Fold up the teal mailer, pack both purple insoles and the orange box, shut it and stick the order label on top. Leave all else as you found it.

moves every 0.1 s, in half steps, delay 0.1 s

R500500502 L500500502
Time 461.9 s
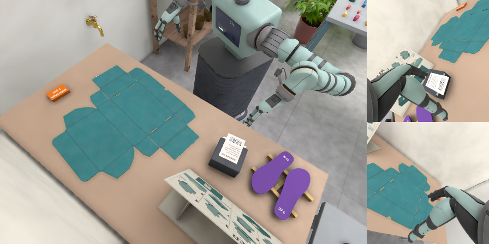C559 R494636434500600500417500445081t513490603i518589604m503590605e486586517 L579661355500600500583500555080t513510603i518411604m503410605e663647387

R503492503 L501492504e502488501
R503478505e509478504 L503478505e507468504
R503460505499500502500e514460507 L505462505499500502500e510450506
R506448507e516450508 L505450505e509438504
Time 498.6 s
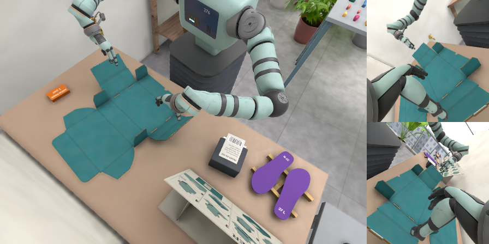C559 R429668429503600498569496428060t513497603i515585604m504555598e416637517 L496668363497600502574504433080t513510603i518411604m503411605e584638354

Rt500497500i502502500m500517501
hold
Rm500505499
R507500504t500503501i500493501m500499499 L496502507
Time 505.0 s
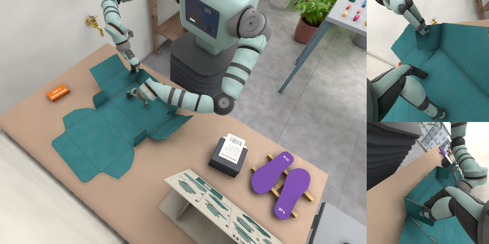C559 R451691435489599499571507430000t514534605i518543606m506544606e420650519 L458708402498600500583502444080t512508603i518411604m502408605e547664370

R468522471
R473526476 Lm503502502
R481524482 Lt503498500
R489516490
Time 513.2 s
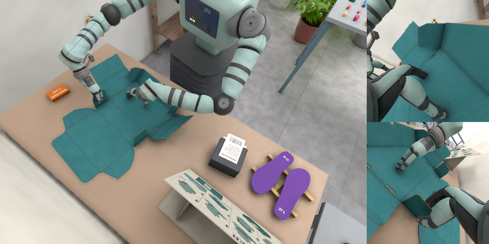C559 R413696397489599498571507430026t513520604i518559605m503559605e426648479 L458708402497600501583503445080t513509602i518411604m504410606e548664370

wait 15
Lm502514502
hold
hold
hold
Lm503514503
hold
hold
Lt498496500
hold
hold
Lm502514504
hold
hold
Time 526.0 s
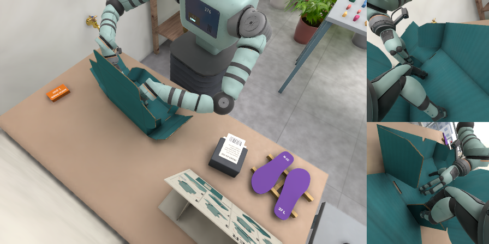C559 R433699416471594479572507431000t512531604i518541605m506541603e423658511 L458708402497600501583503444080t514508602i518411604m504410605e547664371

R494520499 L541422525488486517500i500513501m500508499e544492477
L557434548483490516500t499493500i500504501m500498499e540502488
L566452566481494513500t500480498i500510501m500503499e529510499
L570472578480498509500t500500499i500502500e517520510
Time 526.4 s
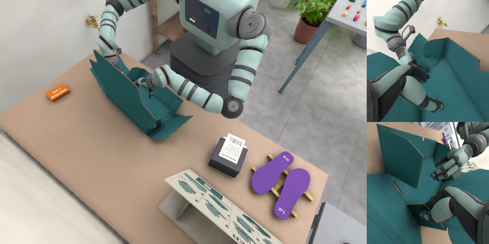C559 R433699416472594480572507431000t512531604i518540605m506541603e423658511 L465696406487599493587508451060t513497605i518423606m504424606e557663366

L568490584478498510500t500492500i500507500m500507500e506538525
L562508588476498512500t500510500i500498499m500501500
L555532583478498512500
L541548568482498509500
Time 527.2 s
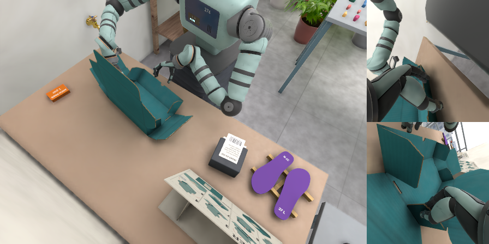C559 R433699416471594480572507431000t512531604i518540605m506541603e423658511 L485700432472590466587509452057t513496604i518425606m504425605e561679379

R496524501490498511500 L459486457513502493500e480454460
R499526504482498519500 L461482458515502492500m499500501
R501528506477498522500 L472486470513500493500
R501530506475498523500 L483494481m498499501
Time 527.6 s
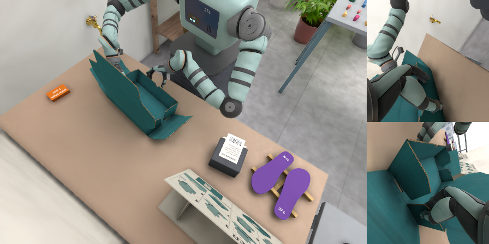C559 R433699416466590474572507431000t512531604i518540605m506541603e424660515 L478698425475593473587509451057t513496604i518425606m505426605e558670371

R504528507475498525500 L492498492m498499500
R503528505477498524500 L495500495
R508526500479498522500 Lm497499500
R513522493482498519500 L497500497m497498500
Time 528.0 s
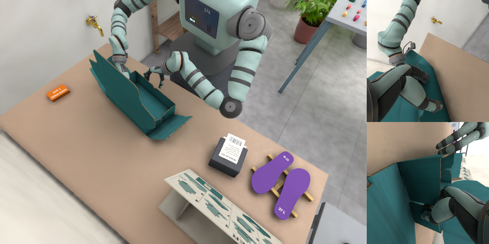C559 R433701417450574455572507431000t509531604i518540605m506541603e430668523 L476697422478595477587508451057t513496604i518425606m505426606e557668370

R519520487483498516500
R523520484485498514500
R518518488490500511500 Lm498496500
R511516493495500505500 Lm498495499
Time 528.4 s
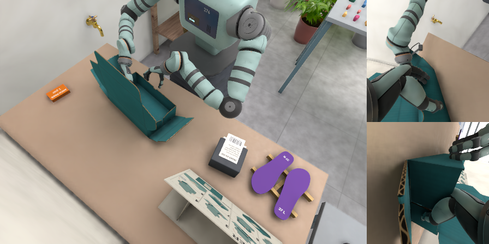C559 R436702414441560445571506430000t508528604i517538604m505538602e437676525 L475697422478595476587508451056t513496604i518425606m503428606e557668370

R507516496499498502500
R504516499 Lm499494500
Lm499494500
Lm499493500
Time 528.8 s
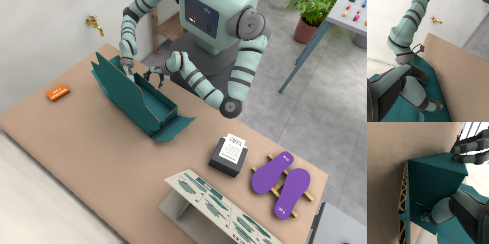C559 R437702413440558444571506430000t508528604i517538604m505538602e439677524 L475697422478595476587508451057t513496604i518425606m503428605e557668370

L503494495504500499500
L525464486514504497500
L549434474523508494500
L568432459526510496500m500500501
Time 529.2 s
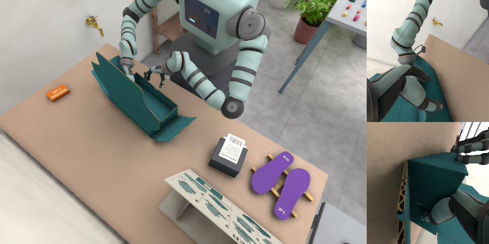C559 R437702413441558444572506430000t508529604i517538604m505539602e439677524 L478693421478596481586510450059t513496604i518425606m503422605e559666367

L577448446522512497500m501503501
L579468436516512500500m501504500
L580484429511512502500
L583494426509512502500
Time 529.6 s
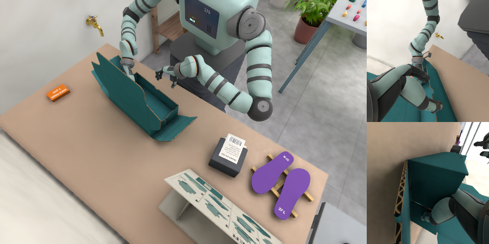C559 R438702413441558444572506431000t508529604i517538604m505539602e439677525 L494682410479598498582516445059t513496604i518425606m503423605e581650357

L582496424509514502500e621418516
L580494423509512502500e603422526
L578494423509512502500e588430532
L576496422507512504500e577446537
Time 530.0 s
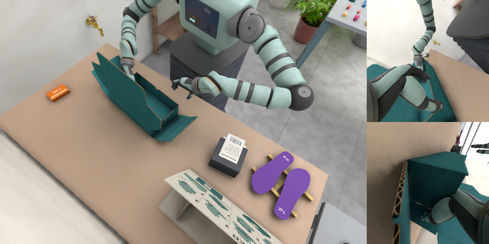C559 R438702413441558444572506431000t508529604i517538604m505539602e439677525 L511680394477597506576522439058t513496604i518425606m503425605e607633359

L573496420508510506500
L567500414508506508500
L558504408509504510500e530508523
L546510402507502513500e521552520
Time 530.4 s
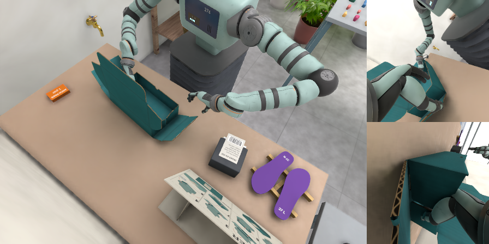C559 R438702413441558444572506431000t508529604i517538604m505539602e439677525 L526679379474596513571528436058t513496604i518425606m503425605e621624367

L529516400506500515500e505584513
L492528407502496516500e476608502
L456538422498494517500e447614494
L436538441495494514500e436592489
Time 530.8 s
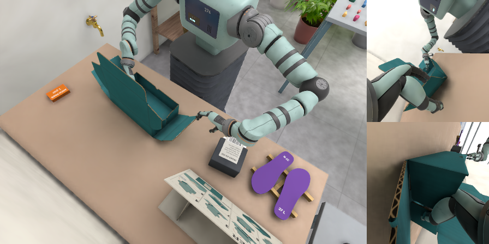C559 R438702413441558444572506431000t508529604i517538604m505539602e439677525 L532683356463591518567540437058t513496604i518425606m503425605e621640369

L429530464497494511500e437562488
L432512500501496512500e457540494
L440494533503498514500
L447486546508498515500
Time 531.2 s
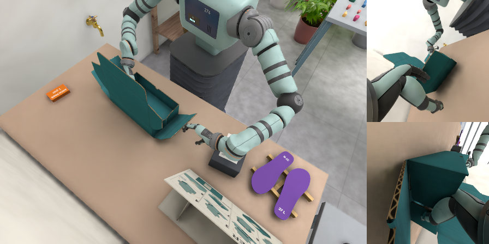C559 R438702413441558444572506431000t508529604i517538604m505539602e439677525 L520689347455588516565545439058t513496604i518425606m503425605e609655368

L451488545510498516500
L449496545513496519500
L446504548513496519500m501501501
L448510550510498516500
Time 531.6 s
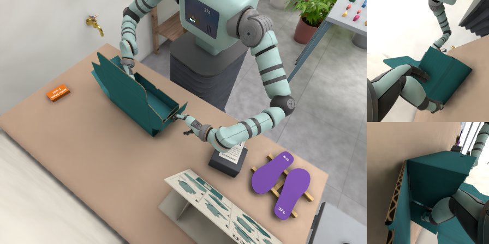C559 R438702413441558444572506431000t508529604i517538604m505539602e439678525 L508687357445581520560556443058t513496604i518425606m503425605e606663370

L452514547507498513500
L455510542501498504500e479518505
L458506539494500493500
L463512534486500485500
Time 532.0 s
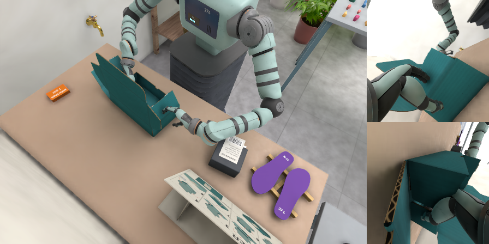C559 R438702413441558444572507431000t508529604i517538604m505539602e439678525 L496688368436573524555566448056t513496604i517428605m504426606e600671374

L468518528483500481500i501495499m500499499
L478520518483500481500
L486522512484500483500i501498500
L493516506489500488500
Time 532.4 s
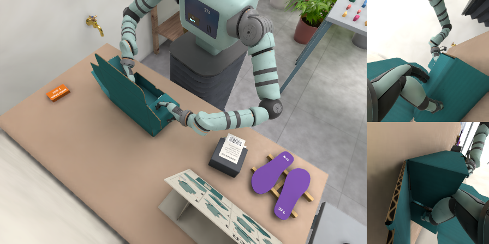C559 R438702413440558444572506431000t508529604i517538604m505539602e439678525 L490690374444581517561555443058t513496604i517425605m504426605e597667369

hold
hold
L497512503491500490500t500496500
L495520505483498480500t500494500i500502500
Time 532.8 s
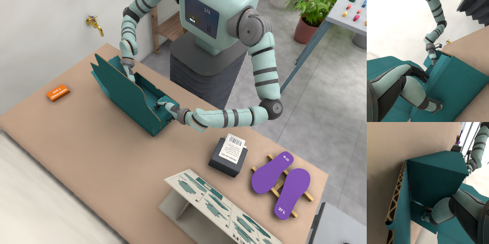C559 R438702413441558444572506431000t508529604i517538604m505539602e439678525 L489693375449585512564547440059t513496604i518423605m504425605e596666368

L495522505480496478500
L497522505480496478500t500495500
L499520502483498480500t500499500i500503500
L500516500483500481500t500493500i500507501m500503500
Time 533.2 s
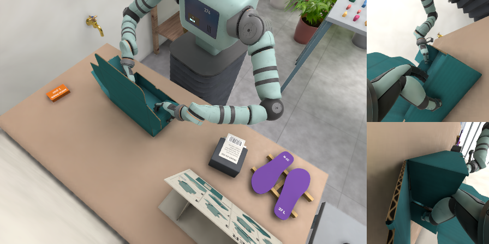C559 R438702413441558444572506431000t508529604i517538604m505539602e439678525 L489697376462593499572528436054t513491604i517423605m504425605e593660364

L500516498483500481500
L500516498485500481500t500494500i500506501
L500516498488500482500t500495499i500505500m500503500
L501514498488500484500t500495499i500505499m500503500
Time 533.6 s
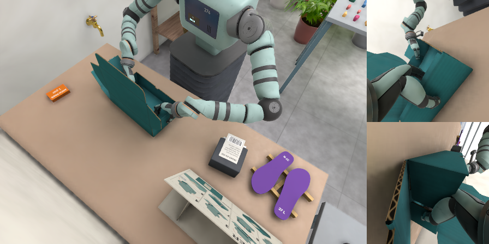C559 R438702413441558444572506431000t508529604i517538604m505539602e439678525 L490700375475596487574510434046t513486604i517428606m504427605e588656361

L501514498488500486500m500503500
L501516498488500486500t500496500i501505500m500503500
L505516495489500488500m500503500
L507514494492500492500t500496500i500505500m500503500
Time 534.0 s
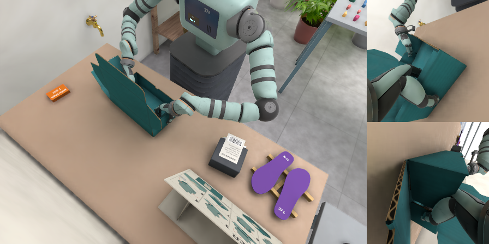C559 R438702413441558444572506431000t508529604i517538604m505539602e439678525 L490703374484597480575498434039t513483604i517432605m504430605e584655359

L505510497t500497500m500503500
Lt500497500i500504500m500503500
Lt500497500i500504500
L500502498t500497500i500505500m500503500
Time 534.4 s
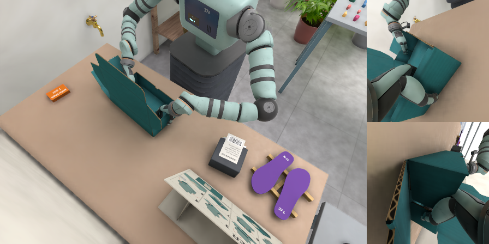C559 R438702413441558444572506431000t508529604i517538604m505539602e439678525 L492705373489596475574491434031t513478604i517435605m504434605e584654359

Lt500497500
R500502500500500500500 Li500505500m500503500
Lt500496499i500506499m500503500
Lt500494498i500506499m500503499
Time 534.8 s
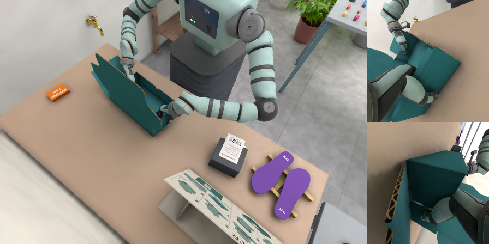C559 R438702413441558444572506431000t508529604i517538604m505539603e439677525 L492705373489596475574491434025t513476604i517437605m504437605e584654359

Lt500492498i500506499m500503499
L500500502t500492498i500506499m500503500
Lt501491498i500506499
Lt501490497i500507499m500503500
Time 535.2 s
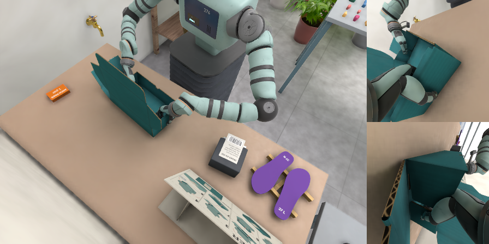C559 R438701413441558444572506431000t509529604i517538604m506539603e439677525 L492705373489596475575491434021t513474603i518440605m504441604e584654359

Lt501488497i500507499
Lt501487496i500508498m500503499
Lt501485495i500508498m500503499
Lt501484495i499509498m500504499
